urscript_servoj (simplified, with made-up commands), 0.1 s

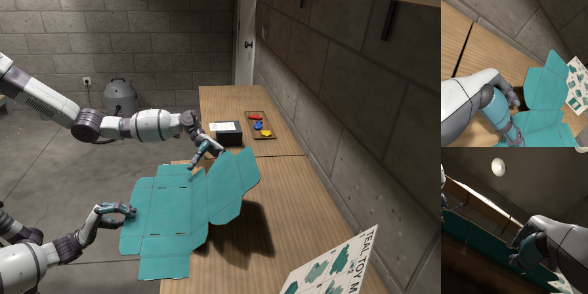R joints 25 38 -52 98 -113 -71 130, 617 -168 861, 100 -2 -1, 1 1 100, 9, tips 22 44 154, 29 74 155, 6 73 155. L joints 60 11 -15 60 73 -64 25, 884 16 900, -22 -91 -35, -95 13 28, 65, tips 11 12 151, 30 -65 154, 6 -80 154. Torso joints 501. Base. Camera 835 -929 1568, 8 85 -51, 100 -9 1
right: servoj([0.4411, 0.6546, -0.9136, 1.7127, -1.9655, -1.2462, 2.2757])
right: rq_move(235)
right: set_thumb([0.022, 0.044, 0.154])
right: set_index([0.029, 0.074, 0.155])
right: set_middle([0.006, 0.073, 0.155])
left: servoj([1.0464, 0.1837, -0.2662, 1.0525, 1.2791, -1.1206, 0.4355])
left: rq_move(117)
left: set_thumb([0.011, 0.012, 0.151])
left: set_index([0.030, -0.065, 0.154])
left: set_middle([0.006, -0.080, 0.154])
set_torso([0.501])
set_base([0.000, 0.000, 0.0000])

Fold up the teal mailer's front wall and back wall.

right: servoj([0.4404, 0.6555, -0.9136, 1.7143, -1.9656, -1.2460, 2.2753])
right: rq_move(254)
right: set_thumb([0.022, 0.049, 0.154])
right: set_index([0.029, 0.069, 0.155])
right: set_middle([0.006, 0.068, 0.155])
left: servoj([1.0423, 0.1617, -0.2799, 1.0663, 1.2536, -1.1013, 0.4615])
left: set_index([0.030, -0.066, 0.153])
